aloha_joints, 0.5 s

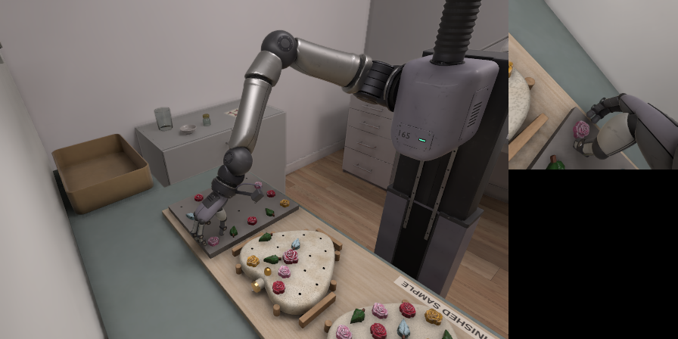R joints 120 29 16 93 56 17 -83, 583 -215 55, 0 0 -100, 100 -4 0, 36, tips 12 15 105, 20 63 105, 5 63 105, -8 34 55. Torso joints 836. Base. Camera 808 309 569, -49 -71 -51, -81 59 -5
[2.095, 0.508, 0.287, 1.622, 0.974, 0.303, -1.456, 0.44, 0.012, 0.015, 0.105, 0.020, 0.063, 0.105, 0.005, 0.063, 0.105, -0.008, 0.034, 0.055, 0.836, 0.000, 0.000, 0.000]

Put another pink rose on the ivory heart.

[2.058, 0.521, 0.311, 1.606, 0.932, 0.316, -1.433, 0.26, 0.012, 0.023, 0.105, 0.020, 0.055, 0.105, 0.005, 0.055, 0.105, -0.008, 0.034, 0.055, 0.836, 0.000, 0.000, 0.000]
